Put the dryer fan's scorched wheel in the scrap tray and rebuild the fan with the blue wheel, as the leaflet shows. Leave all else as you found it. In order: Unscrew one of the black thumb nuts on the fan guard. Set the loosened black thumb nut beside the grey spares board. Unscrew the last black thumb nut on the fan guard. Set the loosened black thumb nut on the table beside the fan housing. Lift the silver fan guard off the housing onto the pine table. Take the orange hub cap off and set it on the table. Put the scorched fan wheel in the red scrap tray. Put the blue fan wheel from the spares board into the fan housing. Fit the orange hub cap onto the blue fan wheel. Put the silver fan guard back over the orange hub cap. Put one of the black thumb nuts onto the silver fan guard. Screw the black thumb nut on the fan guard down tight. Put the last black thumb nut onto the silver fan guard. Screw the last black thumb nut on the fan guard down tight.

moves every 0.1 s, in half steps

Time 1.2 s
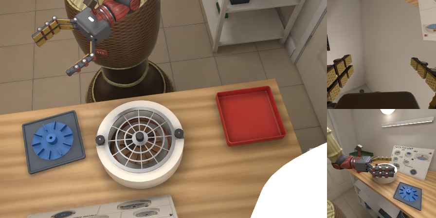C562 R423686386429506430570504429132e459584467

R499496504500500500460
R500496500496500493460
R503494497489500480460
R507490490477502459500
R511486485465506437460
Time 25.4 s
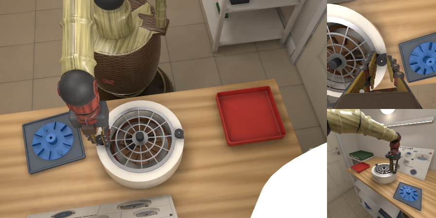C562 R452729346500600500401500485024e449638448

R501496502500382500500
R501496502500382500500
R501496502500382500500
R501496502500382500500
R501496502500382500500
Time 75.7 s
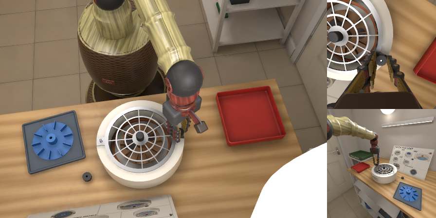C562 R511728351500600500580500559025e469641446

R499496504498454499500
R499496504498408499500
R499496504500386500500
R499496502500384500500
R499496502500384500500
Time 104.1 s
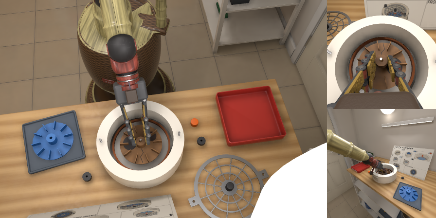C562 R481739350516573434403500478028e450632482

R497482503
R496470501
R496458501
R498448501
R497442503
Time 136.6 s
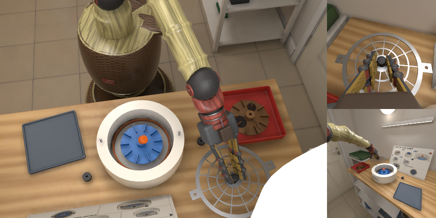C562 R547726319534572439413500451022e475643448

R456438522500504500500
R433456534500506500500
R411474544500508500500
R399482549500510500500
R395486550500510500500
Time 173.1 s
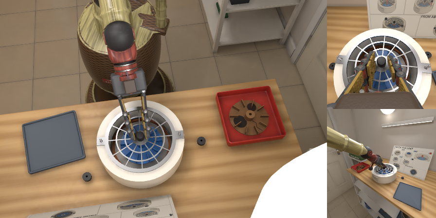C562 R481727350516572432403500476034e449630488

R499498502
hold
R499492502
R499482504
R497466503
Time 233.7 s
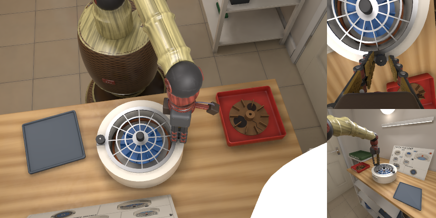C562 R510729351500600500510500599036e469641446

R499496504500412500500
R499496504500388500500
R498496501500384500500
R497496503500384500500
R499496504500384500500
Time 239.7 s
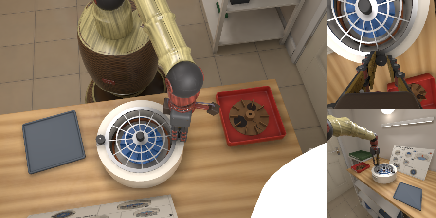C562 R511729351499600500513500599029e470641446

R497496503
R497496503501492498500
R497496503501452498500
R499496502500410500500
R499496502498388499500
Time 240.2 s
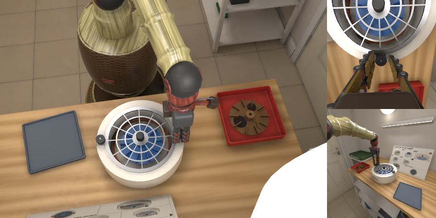C562 R510729351500600500480500598036e469641446

R499496504498384499500
R497496503500384500500
R497496503499384502500
R499496502500384500500
R499496504500384500500
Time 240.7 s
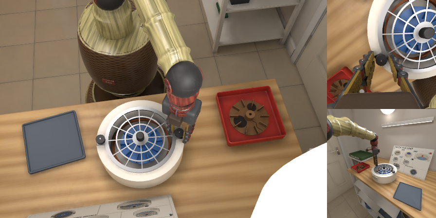C562 R511729351500600500405500532036e469641446

R498496501500384500500
R498496501498384499500
R499496502498384499500
R499496504500384500500
R499498504499384502500
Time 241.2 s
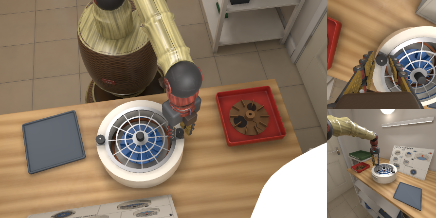C562 R511729351500600500425500434036e469641446

R499498502500384500500
R499496502498384499500
R498496501498384499500
R497496503498384499500
R499496504500384500500
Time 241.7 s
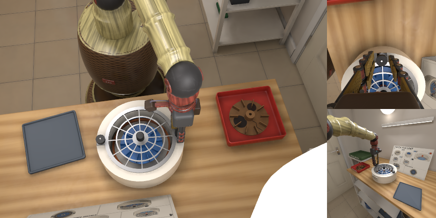C562 R510729351500600500519500402036e469641446

R499496504500384500500
R499496502499384502500
R499496502498384499500
R499496502498384499500
R497496503500386500500
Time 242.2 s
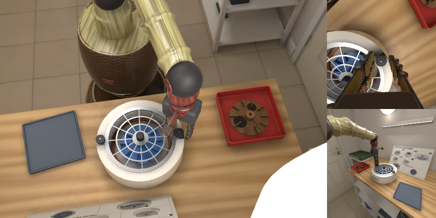C562 R511729351500600500594500467036e469641446

R497496503500396500483
R499496504500432500500
R499496504500470500500
hold
hold
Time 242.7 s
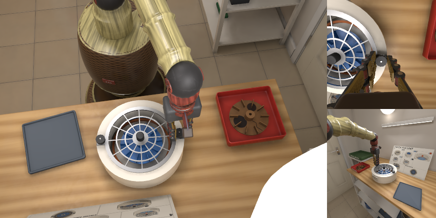C562 R511729351500600500598500518026e469641446

hold
hold
R498496501498500499492
hold
hold
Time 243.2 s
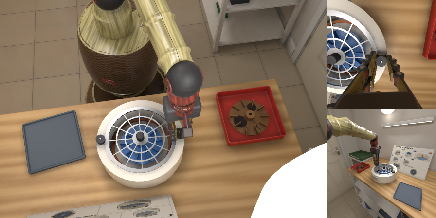C562 R511729351500600500598500518024e469641446

hold
hold
R499496502500546500504
R499496502500592500500
R498496501500616500500
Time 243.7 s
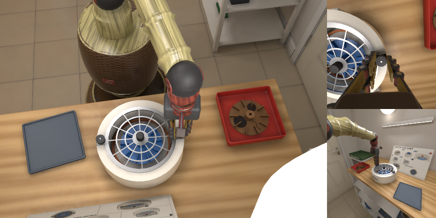C562 R511729351500600500599500487024e470641446

R498496501500616500500
R498496501500616500500
R497496503500616500500
R497496503500616500500
R497496503500616500500
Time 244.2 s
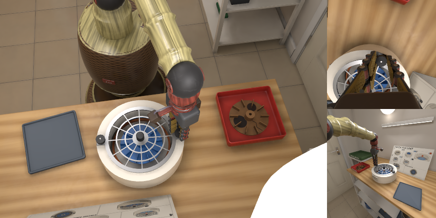C562 R511729351500600500539500408024e470641446

R496496505500616500500
R496496505500618500500
R496496505500618500500
R496496505500616500500
R496496507501616498500
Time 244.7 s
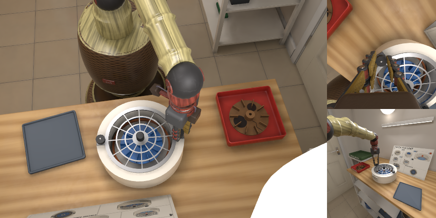C562 R511729351500600500439500421024e470641446

R498496508501616498500
R498496508500616500500
R498496506502616501500
R498496506502616499500
R500496506502616499500
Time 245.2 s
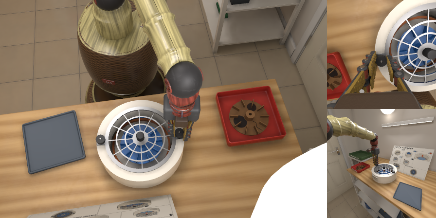C562 R510729351500600500401500512024e469641446

R500496506501616498500
R500496506501616498500
R501496504501616498500
R501496504501616498500
R501496504501616498500
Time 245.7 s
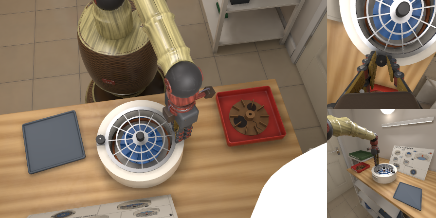C562 R510729351500600500461500592024e469641446

R501496504501610498512
R501496502501570498500
R501496502501528498500
hold
hold
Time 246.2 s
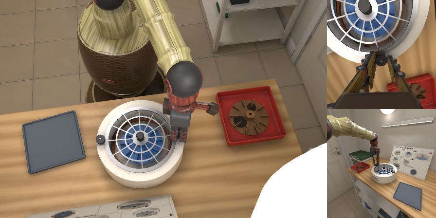C562 R511729351500600500513500599031e469641446

hold
R497496503500492500500
R499496504500452500500
R499496504500410500500
R499496502500388500500
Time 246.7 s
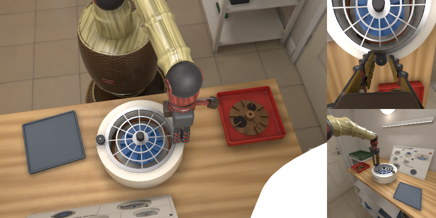C562 R511729351500600500480500598036e469641446

R498496501500384500500
R498498501498384499500
R499498504498384499500
R499496504500384500500
R499496504500384500500
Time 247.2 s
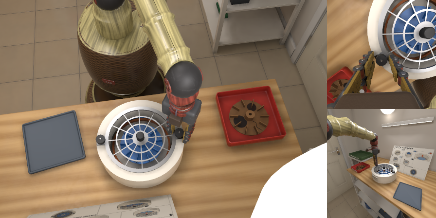C562 R511729351500600500405500532036e469641446

R498496501500384500500
R498496501500384500500
R499496502498384499500
R499496504498384499500
R499496504498384501500
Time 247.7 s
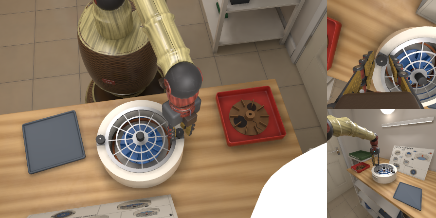C562 R511729351500600500425500434036e469641446

R499496504499384502500
R499498502500384500500
R498496501500384500500
R498496501500384500500
R499496504498384499500
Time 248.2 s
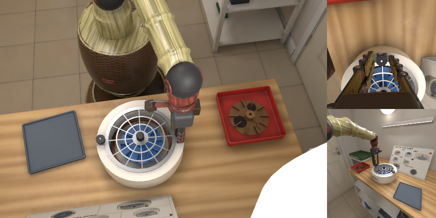C562 R510729351500600500519501402036e470641446

R499496504498384499500
R499496504500384500500
R499496502500384500500
R499498502500384500500
R497496503498386499500
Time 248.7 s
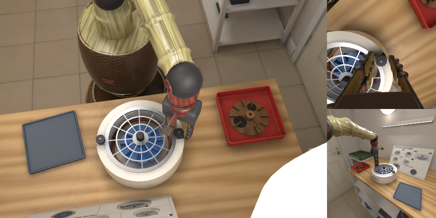C562 R511729351500600500594500467036e470641446

R497496503498394499482
R497494503498432499500
R499496502500472500500
R499496502500494500500
hold
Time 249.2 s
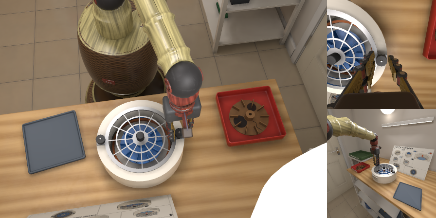C562 R511729351500600500598500518030e469641446

hold
hold
hold
R499496504500500500492
hold
hold
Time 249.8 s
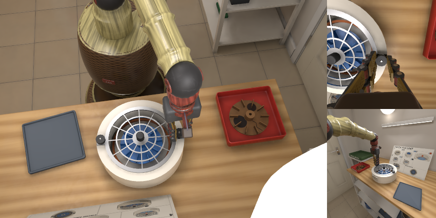C562 R511729351500600500598500518025e469641446

R499496504500546500500
R499496504500592500500
R499496504500614500500
R499496504500616500500
R499496504500616500500
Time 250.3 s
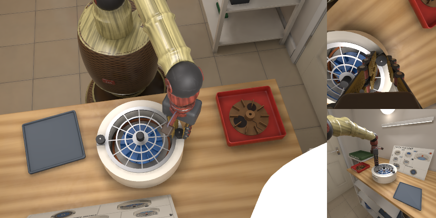C562 R511729351500600500585500448024e469641446

R499496504501616498500
R499496504501616498500
R499496504501616498500
R499496504501616498500
R499496504501616498500
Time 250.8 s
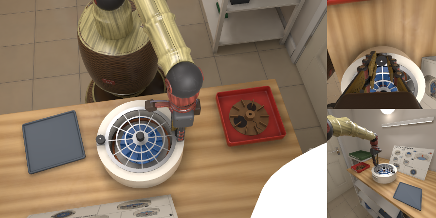C562 R511729351500600500498500400024e469641446

R499496504500616500500
R499496504500616500500
R499496504501616498500
R499496504501616498500
R499496504501616498500
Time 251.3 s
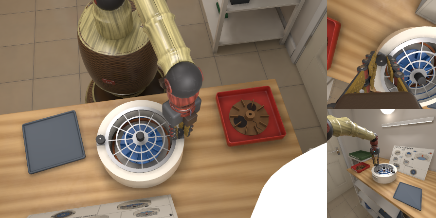C562 R510729351500600500413500451024e469641446

R499496504500616500500
R499496504501616498500
R499496504501616498500
R499496504501616498500
R499496504500616500500
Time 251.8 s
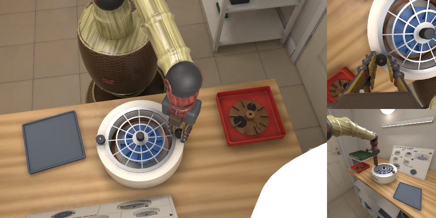C562 R510729351500600500414500551024e469641446

R499496504500616500500
R499496504501616498500
R499496504501616498500
R499496504501614498500
R499496504500594500500
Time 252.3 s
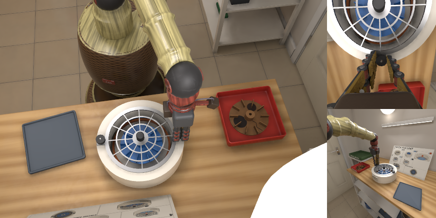C562 R511729351500600500500500600024e469641446

R499496504500570500504
R499496504501552498500
R499496504501542498500
R499496504500530500500
R499496504502518501500
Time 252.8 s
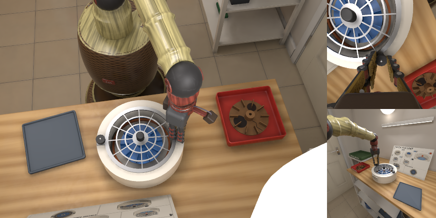C562 R511729351500600499545501589024e469641446

R497496503502514501500
R499496504500498500500
hold
hold
hold
hold
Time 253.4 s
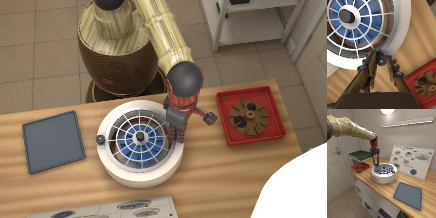C562 R511729351500600500547501588024e470641446

R499496504498498499516
hold
hold
R499496504500498500500
hold
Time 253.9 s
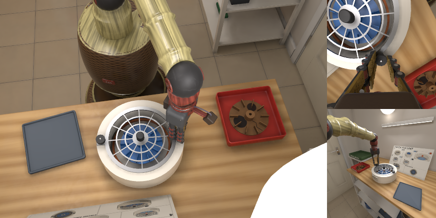C562 R511729351500600499547501588029e469641446

hold
hold
hold
R498494501
R498488501
R498478501
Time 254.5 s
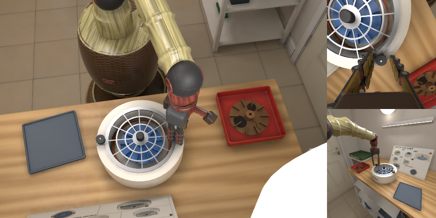C562 R511729351500600499546501589040e469641446

R499460504
R498448506498498499540
R497442510494488498540
R495446517489476496540
R494452527481458494540
